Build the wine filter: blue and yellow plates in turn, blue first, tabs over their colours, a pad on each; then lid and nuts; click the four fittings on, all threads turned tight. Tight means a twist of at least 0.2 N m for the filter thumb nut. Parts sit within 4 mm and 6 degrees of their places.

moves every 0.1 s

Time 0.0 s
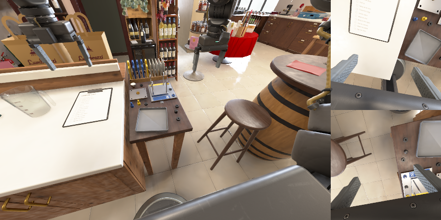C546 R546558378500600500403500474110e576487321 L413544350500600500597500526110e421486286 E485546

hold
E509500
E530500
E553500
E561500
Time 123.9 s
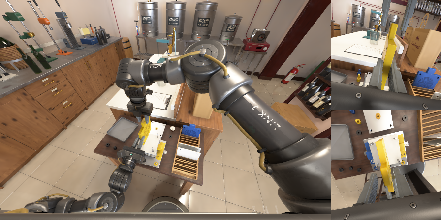C546 R469616344500600500597500475034e523531319 L466634332525500597597501475013e390634251 E500546

R525488499500500501485 L501501499503500510500
R539501499 L502503500505500519500
R549512499 L503505500507500527500
R553519498 L504507500509500532500
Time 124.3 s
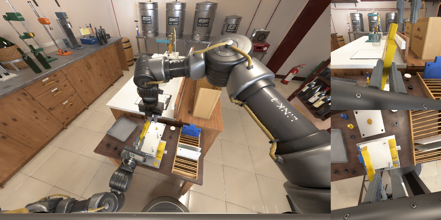C546 R485617344499600500597501475019e538529325 L466636332525501597592529475013e390634250 E500546

R552519498e549506512 L503507499510500535500e502501503
R549517497 L502507498511500536500e502501504
R545516497 L502507498511500536500e502501504
R534512497 L502508499510500535500
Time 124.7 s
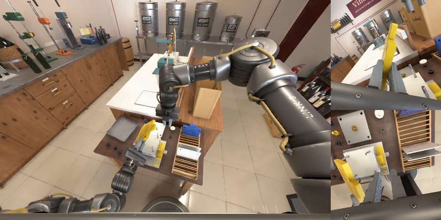C546 R503624343499600500597501475019e557531329 L467639332525500597567572482013e391634251 E500546

R523508499 L503509500509500534500
R511503500 L503511500508500531500
L502514499508500527500
R499500499500500499500 L502516498507500523500
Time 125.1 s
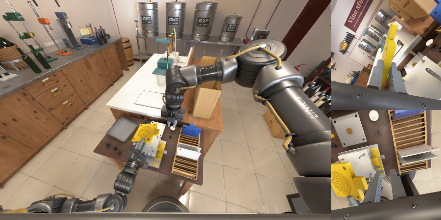C546 R507625343499600500597501475019e563532329 L468644332525500597533594491013e392635251 E500546

L502518498506500520500
L503520499505500516500e507503502
L503521500504500514500
L503521500504500512500
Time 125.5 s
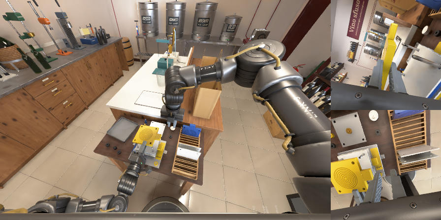C546 R507625343500600500597500474019e562532329 L469652331526500597511599497013e394636252 E500546

L503520499503500511500
L502515499502500508500
L501509499501500506500
L500504500
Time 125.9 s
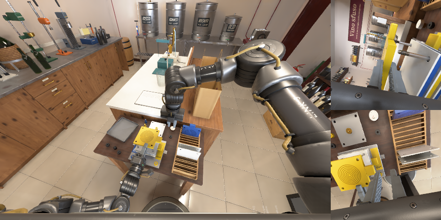C546 R507625343500600500597500474019e562532329 L470657331526500597501600500013e397637251 E500546

L500502499501500501500
L500500500
hold
hold
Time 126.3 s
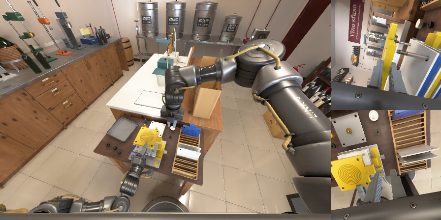C546 R507625343500600500597500474019e562532329 L470657331526500597500600500013e397637251 E500546

R503501498500505500500
R506503496500512500500
R511507492500522500500
R516510489500531500500e516508501 L501500500
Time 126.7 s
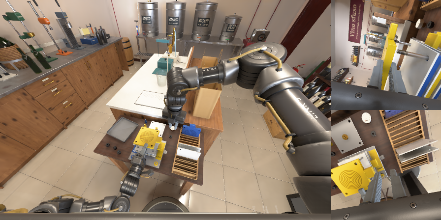C546 R510627341500600500590500455019e564534330 L470657331526500597500600500013e397637251 E500546

R519512487500538500500e517502500 L501501501
R520512486500541500500e519504500 L501502501
R520512486500542500500e520509500 L500504500
R520513485500542500500 L500505499500500500500
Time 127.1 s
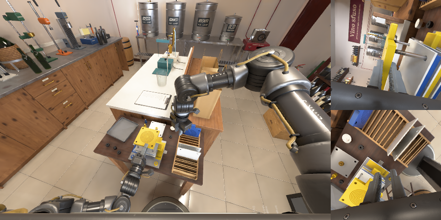C546 R518631336500600500553500415019e572536330 L470659331526500597500600500013e397637251 E500546

R520513486500542500500 L500506500499500501500
R521512486500542500500 L501506500499500502500
R520513486500541500500 L501507500499500502500
R520515485500539500500 L501508500499500502500
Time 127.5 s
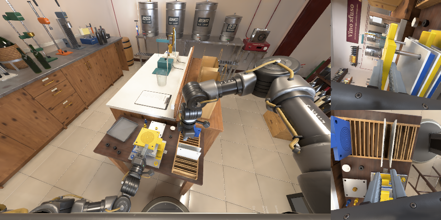C546 R526636330500600500499500400019e580542329 L470661332526502597498600498013e398638251 E500546

R519522486500530500500e516519498 L500508500
R517529488500521500500e516522499 L500507500500500501500
R515536490499510500500e511526498 L500505500e502499500
R513537491 L500503500e502500501
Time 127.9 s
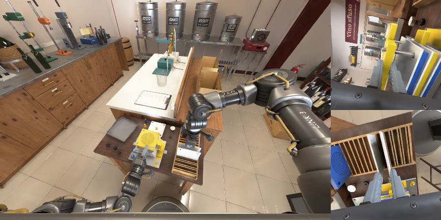C546 R532649326500600500474500403019e586552329 L470664332526503597497600497013e399638251 E500546

R510530493500500500500 Le501500501
R506520495
R503509497
hold
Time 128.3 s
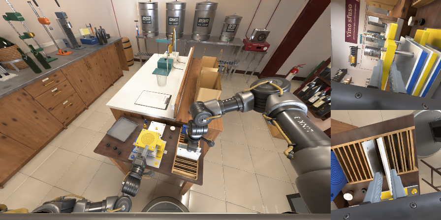C546 R535656324500600500475500403019e588559328 L470664332526503597497600497013e399638251 E500546

L500500500
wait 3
R500502500 L500502500500500500500
R500505500 L500505500499500500500
R500511500 L500509500497500499500
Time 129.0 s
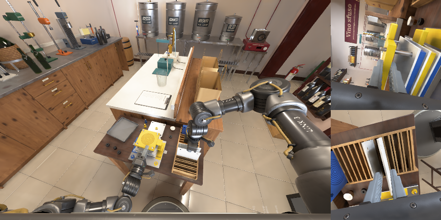C546 R535657324500600500475500403019e588559328 L470666332525504597497600497013e399638251 E500546

R500515500 L499512500496500499500
R500518500 L499512500496500499500
R500518501 L499509500
R500514501
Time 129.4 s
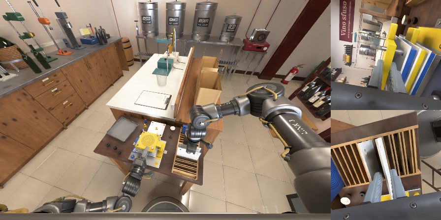C546 R535663324500600500475500403019e587564327 L470670332526509596498600492013e399638250 E500546

R501509500 L500501500500500500500
hold
R500501499500501500481 L500499500500500500510
L500499500501500500505
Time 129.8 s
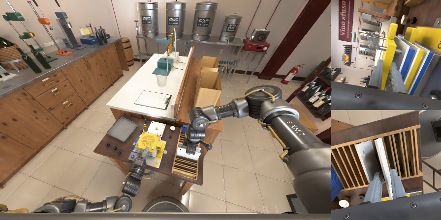C546 R535665324500600500474500403015e587566327 L470670332526509596498600491013e399638250 E500546

hold
hold
R500499500 L500500499
R500491500 L499499495
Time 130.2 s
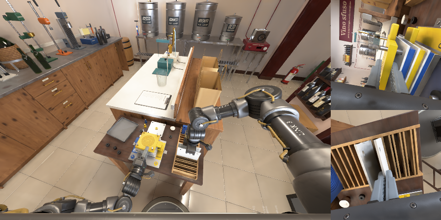C546 R535665324500600500474500403003e587566327 L470670332525508596498600492019e399639250 E500546

R499481500 L498499490
R495467501 L496497482499500499500
R487457503e492467505 L494494477499500496507
R472451508e478461507 L493486481497499485500e488496490
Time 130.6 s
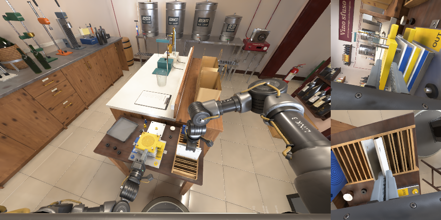C546 R532655325500600500474500403003e586558328 L469669326526509596500600491018e397638246 E500546

R459449511e466459508 L494479489495499474500
R451451513e455452506 L495474497493498467500
R450451514500498500500e454453502 L495471500492498464500
R452459514500493500500e456462499 L496470500492499463500
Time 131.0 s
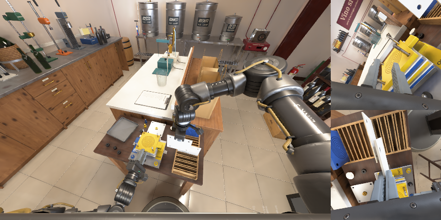C546 R516635329500600500475500403003e571540330 L467660323526506596539591483026e393636244 E500546

R455468513500485500500e458475497 L496470498492499463500
R457482514500475500500e458484496 L497470498492499464500
R459492515500466501500e459490495 L496470499492498464500
R460498515500461501500 L496470501492498464500
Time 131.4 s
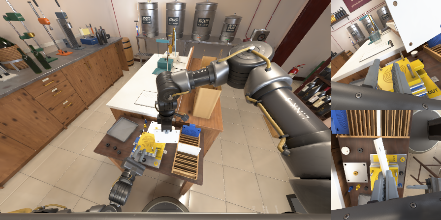C546 R498626335500600500505500400003e554533329 L465648323527504596577559476026e388634243 E500546

R462500514501459500500 L496471500492499464500
R465500513501460500500 L496472499493499466500
R466500511501459500500 L496474498494499468500
R468499510500459501500 L497480499495499476500
